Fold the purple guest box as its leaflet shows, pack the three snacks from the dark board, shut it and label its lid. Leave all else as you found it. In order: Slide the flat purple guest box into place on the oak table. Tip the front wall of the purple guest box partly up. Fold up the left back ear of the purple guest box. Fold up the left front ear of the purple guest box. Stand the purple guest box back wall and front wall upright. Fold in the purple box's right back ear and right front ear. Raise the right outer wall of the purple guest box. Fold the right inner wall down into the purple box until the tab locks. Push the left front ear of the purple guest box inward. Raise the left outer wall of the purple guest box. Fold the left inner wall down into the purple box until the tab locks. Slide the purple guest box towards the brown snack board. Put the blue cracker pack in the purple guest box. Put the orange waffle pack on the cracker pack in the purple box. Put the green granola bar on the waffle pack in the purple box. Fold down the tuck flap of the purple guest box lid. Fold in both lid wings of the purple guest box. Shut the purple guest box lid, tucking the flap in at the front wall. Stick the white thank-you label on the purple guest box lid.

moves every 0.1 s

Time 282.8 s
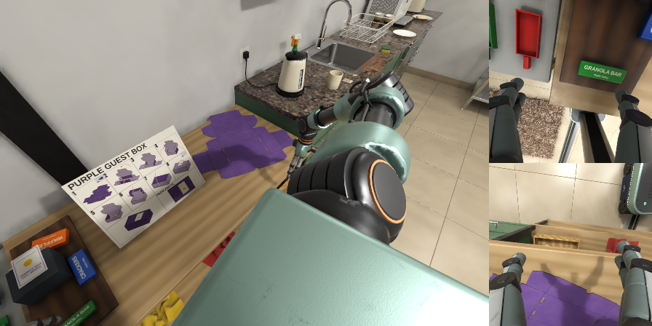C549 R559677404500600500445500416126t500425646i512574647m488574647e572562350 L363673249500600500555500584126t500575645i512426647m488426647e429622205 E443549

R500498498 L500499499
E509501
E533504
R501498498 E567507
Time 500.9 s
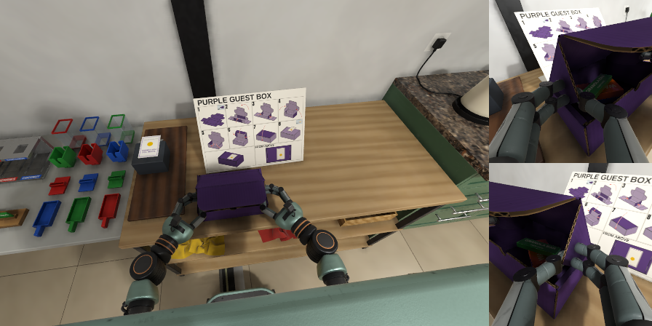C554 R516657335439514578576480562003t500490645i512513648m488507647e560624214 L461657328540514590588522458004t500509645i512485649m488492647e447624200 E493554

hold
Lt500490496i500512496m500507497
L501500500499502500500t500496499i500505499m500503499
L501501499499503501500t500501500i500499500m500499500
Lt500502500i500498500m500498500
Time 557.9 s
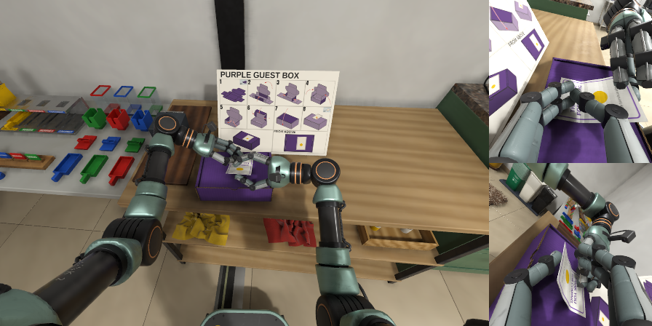C550 R493620346404518522499422562022t500479646i512519647m488519647e543629257 L491627365589545493498488401000t500508644i512497646m488500643e433613291 E501550

hold
R499502500
R504500495 L497512498
R512498489 Lm500495503
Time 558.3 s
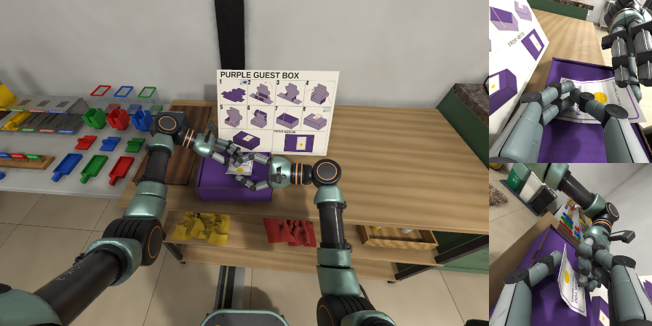C550 R493620346404518522499422562022t500479646i512519647m488519647e544630256 L491627366589545493498488401000t500508644i512497646m488500643e433613291 E501550

R520497490 L497511498499501501500
R524496494499500500500 L498511498
R520497499493501500500 L498511498498501501500
R514498503486502499500 L498510498498502501500
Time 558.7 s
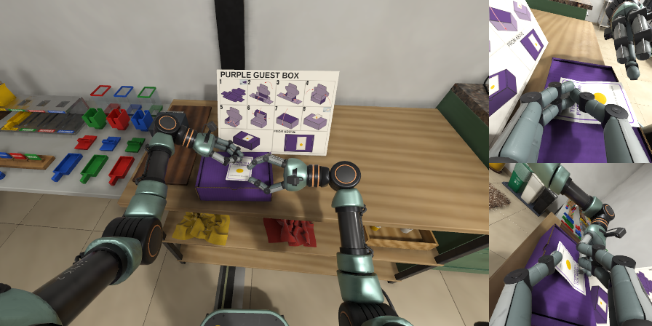C550 R504618342404520522500425566022t500479646i512519647m488519647e555630254 L491627366589545492497487401000t500508644i512497646m488500643e433612292 E501550

R509499507481503498500
R506501509478504497500 L499509497499501501500
R505502512476505497500
R505503514474505497500 L499509497499501501500
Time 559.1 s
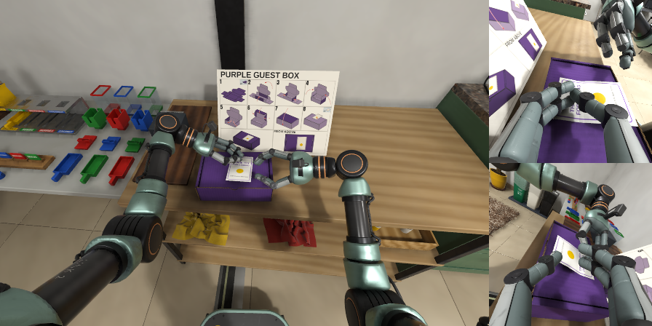C550 R508618346406529519502449586022t500479646i512519647m488519647e558628260 L491627365589545490495487401000t500508644i512497646m488499643e434611292 E501550

R505503516474504497500 L499508497499502501500
R504503517475504497500
R503504518475504496500 L500508498
R502505518476504496500 L500507497499501501500
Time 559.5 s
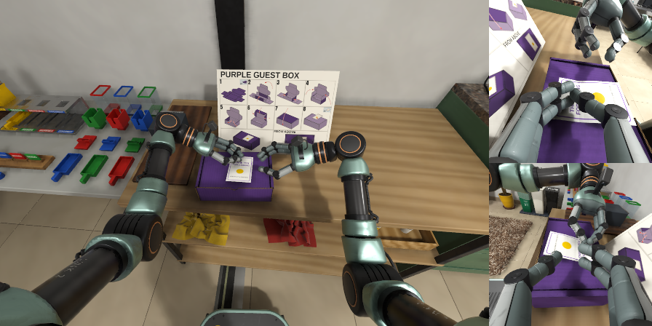C550 R511619353409540511506486599022t500479646i512519647m488519647e558624272 L491627365588545489494487401000t500508644i512497646m488499644e434611293 E501550

R502504519477503496500
R502505517479503496500 L500507497499501500500
R499511513488502497500 L500506497499502500500
R495518508 Lt500499500
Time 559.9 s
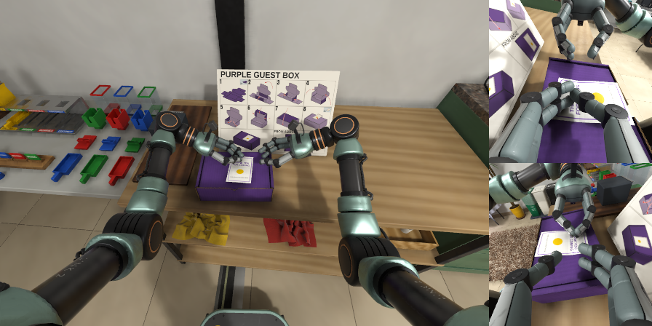C550 R512622360411546503510514599022t500479646i512519647m488519647e557617282 L491627365588546487492487401000t500507644i512497646m488498644e434610293 E501550

R495517503500500500500 L501505497
R498513500 L501505496499501500500m500497502
L500505491
R499506499 L498505485
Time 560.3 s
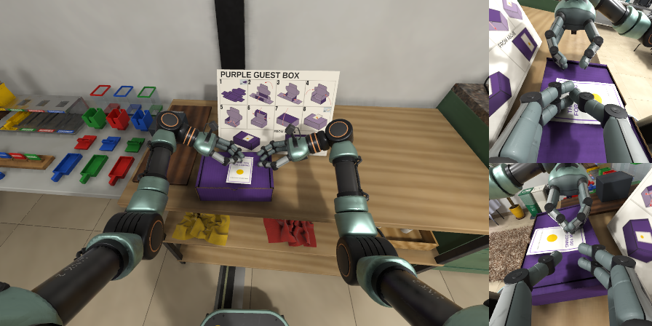C550 R511626361411546503510514599022t500479646i512519647m488518646e556617282 L492627363588546486491487401000t500507644i512497646m488497644e434611292 E501550

L497506481
L497506481m500499501
Rm500502501 L497507481t500499500m500501501
L496507481t500490495i500507496m500510496
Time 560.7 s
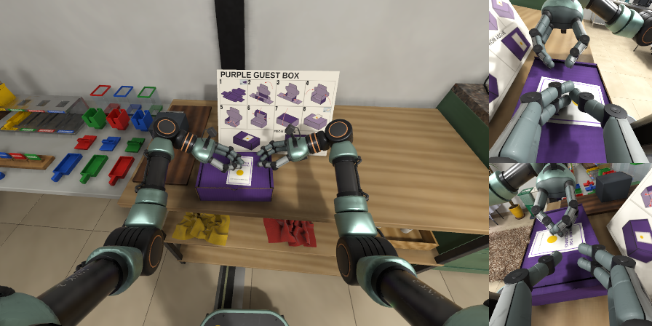C550 R511626362411546503510513599022t500479646i512519647m488518646e556617282 L491627356588545486491488401000t500507644i512497646m488494646e434616286 E501550

L496507481t500481489i500515492m500517492
Rm500503501 L496506481t500479487i500517490m500518490
L496505482t500487493i500511495m500511495
L497505483t500494497i500505497m500506498
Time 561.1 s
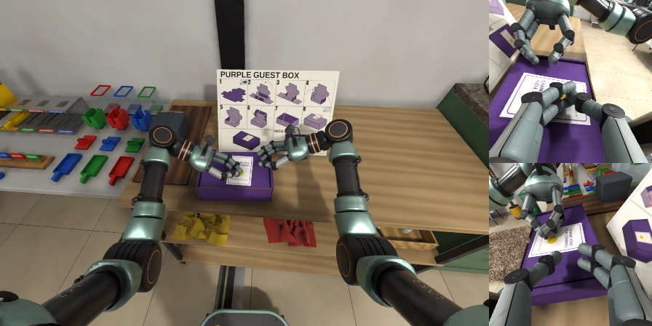C550 R511626362411546503510513599022t500479646i512519647m488518646e556617283 L490628349588545486491487401000t500502642i512499645m488499644e433621280 E501550

Rm500504502 L497505488t500501500i500500499m500501500
Lt500504501i500497501m500498501
Lt500503501m500498501
L498505499
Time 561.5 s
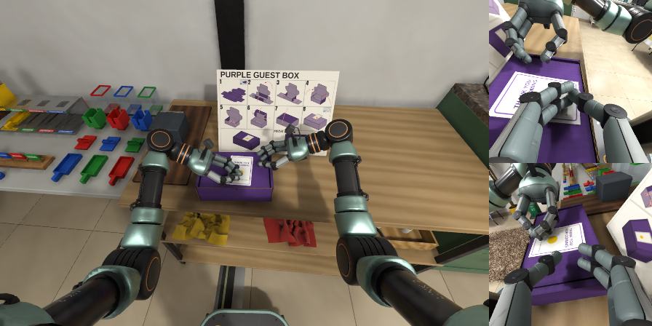C550 R511626362411546503510513599022t500479646i512519647m488518646e556617283 L490628346588545486491487401000t500505643i512497645m488497645e433622277 E501550

R498504498m500505502
R493500499 L498505498
R486495500m500505501 L498505497
R478495501 L498505496m500499501
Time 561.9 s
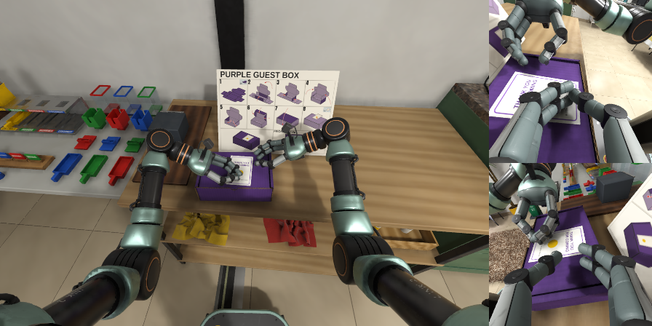C550 R508625361411546503510514598023t500479646i512519647m488521648e554617283 L490627346588545486491487401000t500506643i512496646m488497645e433622277 E501550

R473497502m500500499 L498505495i500501500
R471501502m500497499 L498506494
R474503502 L497506494
R482506502 L494506495
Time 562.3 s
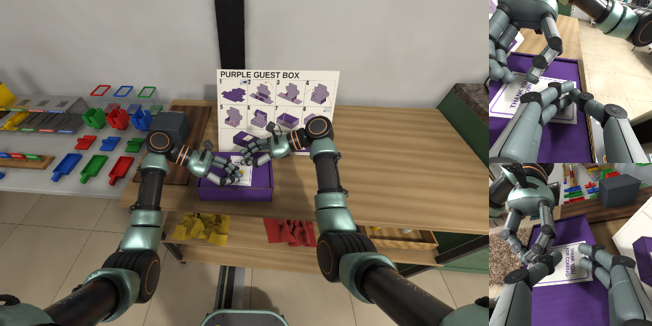C550 R496625363411546502510514599023t500480646i512519647m488520647e546616284 L490627344588545486491487401000t500506643i512497646m488496646e433623276 E501550

R491509501 L489506496t500500501
R501508499 L487506497m500501500
R508507498 L486506499t500499500m500501500
R513506498 L487506501t500499500
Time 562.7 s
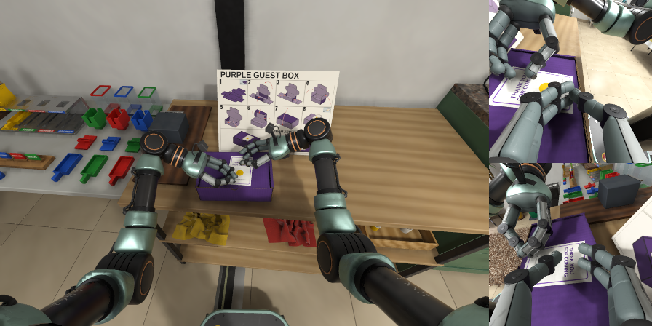C550 R498626363411545503510513599022t500479646i512519647m488517646e546616284 L486628344588545486491487401000t500506644i512497646m488498645e430623276 E501550

R515506496 L489505503
R510506490 L493505508
R502506484m500503501 L496505515
R498507481 L498504519
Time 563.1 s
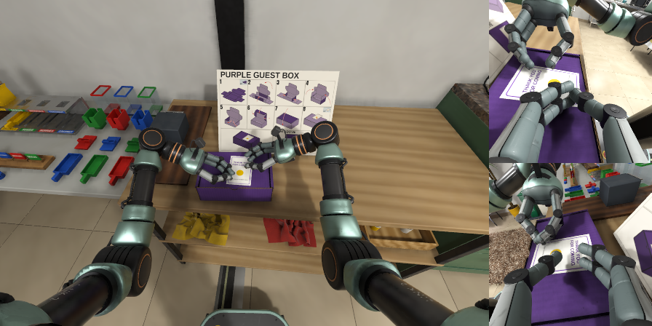C550 R501626359411546503510513599023t500479646i512519647m488520647e548619281 L484628349588545485490487401000t500507644i512497646m488500644e428621279 E501550

R497507480 L500504519
R497507479498499499500 L500504518
R497507479m500498500 L500504519
R497508478m500495500 L500504519t500499499
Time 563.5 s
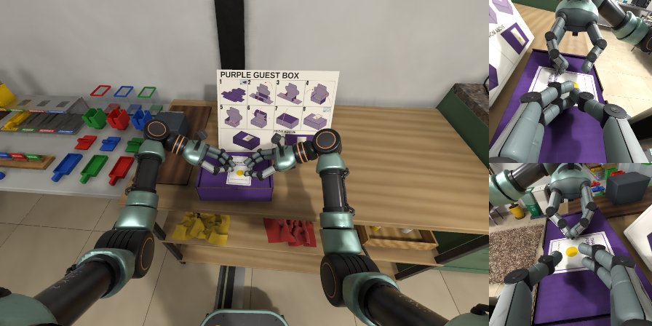C550 R500626352411546504510512599025t500479646i512519647m488523647e547622275 L484628356588545485490486401000t500507644i512497646m488501644e429616286 E501550

R496508479m500493500 L500504519m500496502
R496508478m500494500 L501504519500499501500
R497507479m500494499 L501504519
R497507479 L500504519
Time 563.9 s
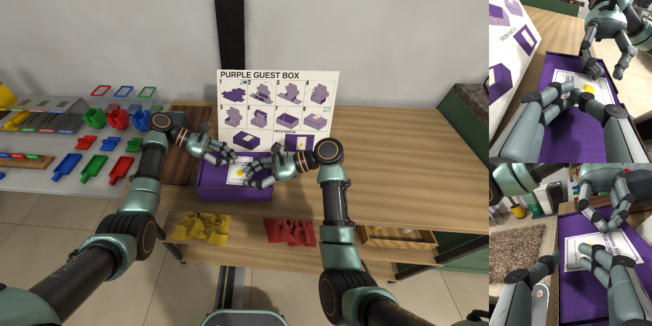C550 R500627343411546503510513599022t500479646i512519647m488519647e546626268 L485627364588545485491486401000t500508644i512497646m488501644e430611293 E501550

R496507481 L500504518
R497506487 L499504512t500499500
hold
Lm500495502
Rm500499500 Lt500499499
R499504497t500497500i500503500m500502500 L498503501m500494503
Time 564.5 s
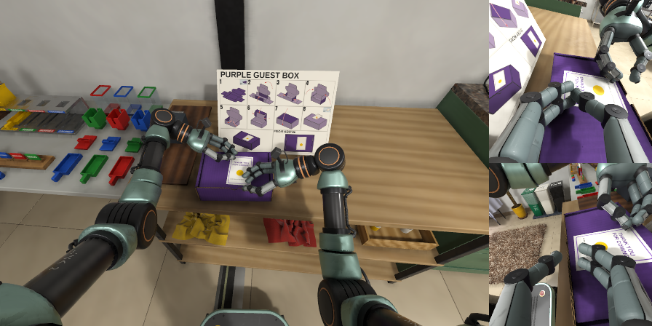C550 R499627340411546503510513599022t500479646i512519647m488518646e545627264 L486627368588546486491486401000t500508644i512497646m488501643e431606297 E501550

R501497497t500489500i500512500m500513500 L496496501t500508501i500492501m500485504
R506487498t500482500i500519500m500523500 L491486501t500523502i500477502m500470505
R516473499 L481472500t500532501i500469501m500469502
R527464497t500491499m500511499 L470464499i500474500m500475500
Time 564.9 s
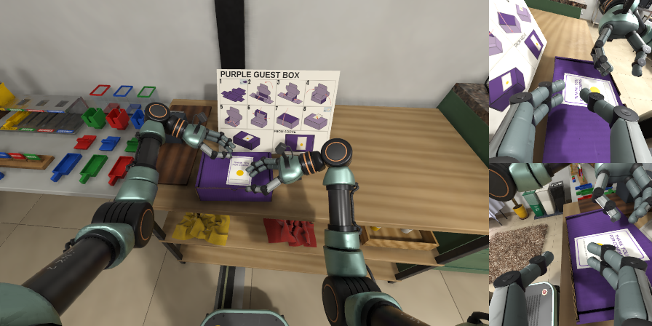C550 R502623339411546502510514598048t500467646i512532647m488533647e549627265 L483623368588546486491486401021t500522646i512484647m488482648e428606297 E501550

R535463497m500502500 L462463499i500483499m500483499
R539466498 L457466500t500504500m500491499
R539469498 L456470501
R537471498 L458472500
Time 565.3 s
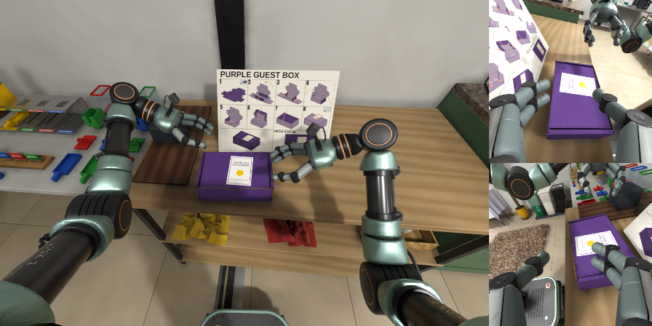C550 R520605338412547502510514598060t500461645i512538647m488538647e570622271 L465605368588546486492487401062t500541645i512463647m488461647e416600299 E501550

R523482498 L474483499t500499500
L491495499
Lm500501500
Lt500499500
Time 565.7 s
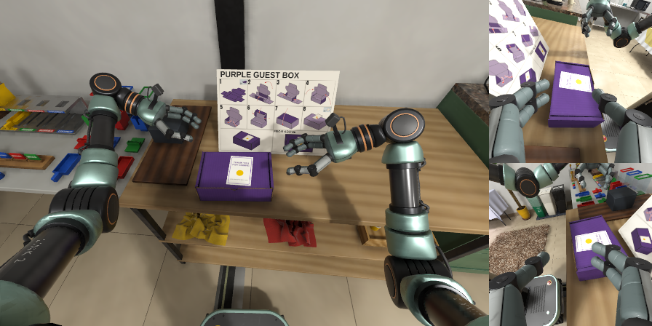C550 R527600338411546502510514599060t500461645i512538647m488538647e579619272 L458600368588546486491486401061t500540646i512462647m488461647e412597300 E501550

hold
hold
R498502499 L500503499
hold
